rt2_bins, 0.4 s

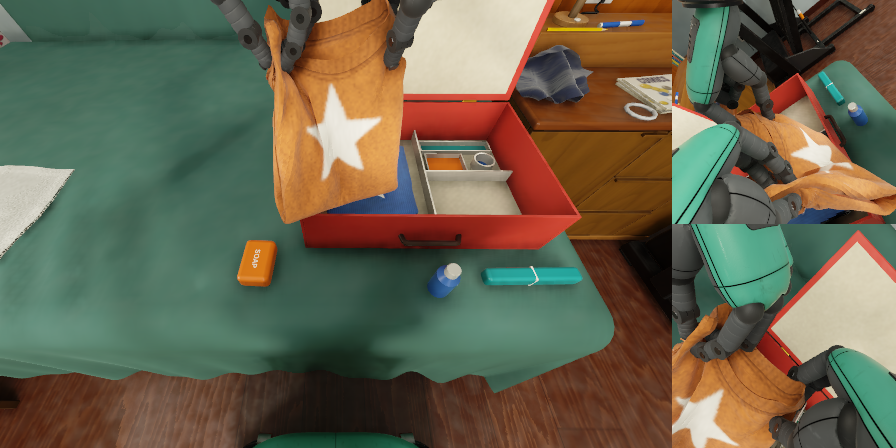R 561 -54 324, 0 1 -100, 97 26 0, 0, tips 16 44 122, 25 58 125, 7 56 124, -10 43 56, -22 42 51. L 558 56 326, 0 1 -100, -8 100 1, 0, tips 18 -42 122, 22 -59 125, 3 -55 124, -10 -43 56, -22 -42 51. Base. Head 0 27. Camera 294 -3 437, 56 0 -83, 0 -100 0

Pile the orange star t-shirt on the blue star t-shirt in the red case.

0 128 128 128 128 128 128 255 128 128 128 128 128 128 128 128 128 128 128 128 128 128 128 128 128 128 128 128 128 255 128 128 128 128 128 128 128 128 128 128 128 128 128 128 128 137 108 126 128 128
